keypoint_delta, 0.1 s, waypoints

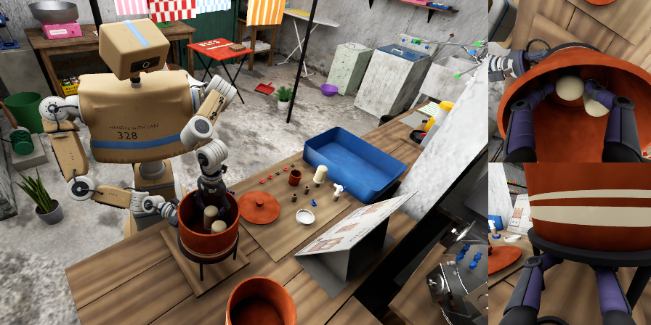R -70 798 555, 90 -4 -43, -43 2 -90, 0, tips 0 -5 144, 0 9 146. L -49 683 546, 0 100 -1, 92 0 -38, 46, tips 0 32 146, 0 -30 147. Base. Camera 907, 6 65 76, 100 -9 0

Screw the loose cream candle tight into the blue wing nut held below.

R499502499501498502502498502t500524485i500463475 L500500498507501544492500460t500501500i500499500 B500500500
